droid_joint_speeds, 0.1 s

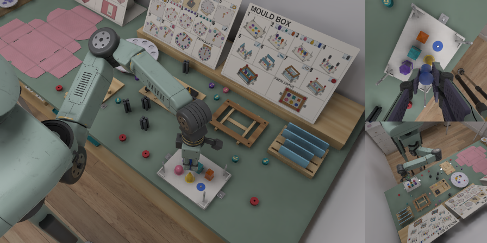R joints -24 110 78 125 67 88 -42, 496 -253 119, 0 1 -100, -88 -48 0, 22. Torso joints 618. Base. Camera 113 -516 987, 46 36 -81, 61 -79 0

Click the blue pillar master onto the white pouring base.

[0.58, -0.04, 0.38, -0.25, 0.22, -0.19, -0.23, 1.00, -0.001, 0.000, 0.000, 0.00]
